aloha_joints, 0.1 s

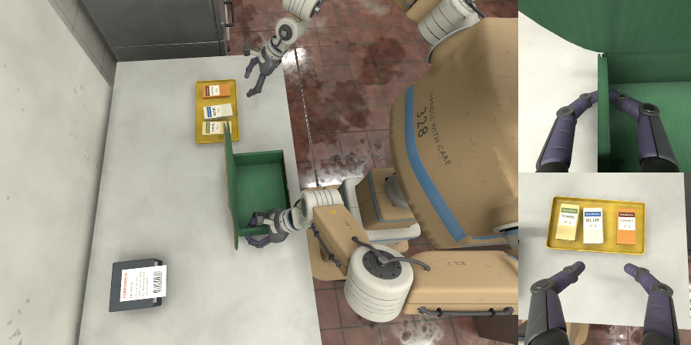R joints 112 55 -123 108 -51 -16 -132, 492 -362 107, 50 2 -87, 3 -100 -1, 59, tips 0 -38 146, 0 38 146. L joints 93 2 -125 89 -54 -41 -92, 522 111 23, 68 3 -73, 3 -100 -1, 4, tips 0 12 144, 0 -9 146. Torso joints 552. Base. Camera 510 262 867, -3 -38 -93, -100 7 1
[1.619, 0.039, -2.182, 1.558, -0.950, -0.707, -1.601, 0.03, 0.000, 0.012, 0.144, 0.000, -0.009, 0.146, 1.948, 0.952, -2.151, 1.887, -0.890, -0.282, -2.312, 0.47, 0.000, -0.038, 0.146, 0.000, 0.038, 0.146, 0.552, 0.000, 0.000, 0.000]

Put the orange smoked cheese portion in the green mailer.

[1.617, 0.039, -2.185, 1.555, -0.945, -0.708, -1.604, 0.00, 0.000, 0.001, 0.140, 0.000, 0.011, 0.136, 1.899, 0.923, -2.154, 1.645, -0.835, -0.153, -2.473, 0.47, 0.000, -0.039, 0.145, 0.000, 0.038, 0.146, 0.552, 0.000, 0.000, 0.000]
